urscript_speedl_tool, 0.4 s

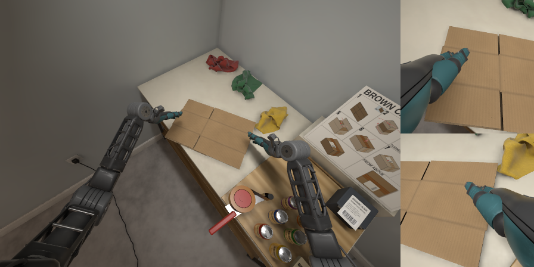R 206 685 278, -73 68 -11, 32 48 82, 29, tips 56 104 74, 27 143 97, 5 153 102, -18 145 98. L -112 696 396, 55 74 -39, -8 -41 -91, 29, tips 55 -104 74, 27 -144 96, 4 -153 102, -17 -145 97. Base. Head 10 62. Camera 1598, 0 88 47, 100 0 0

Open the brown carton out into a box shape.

speedl(in_tool([0.026, 0.024, -0.044, -0.01, 1.05, 0.52]), a=5) # right
rq_move(177) # right
set_thumb([0.000, 0.000, 0.000]) # right
set_index([0.000, 0.000, 0.000]) # right
set_middle([0.000, 0.000, 0.000]) # right
set_ring([0.000, 0.000, 0.000]) # right
speedl(in_tool([0.013, -0.066, -0.062, 0.01, 0.88, -0.33]), a=5) # left
rq_move(177) # left
set_thumb([0.000, 0.000, 0.000]) # left
set_index([0.000, 0.000, 0.000]) # left
set_middle([0.000, 0.000, 0.000]) # left
set_ring([0.000, 0.000, 0.000]) # left
set_base([0.000, 0.000, 0.000])
set_head([0.00, 0.00])
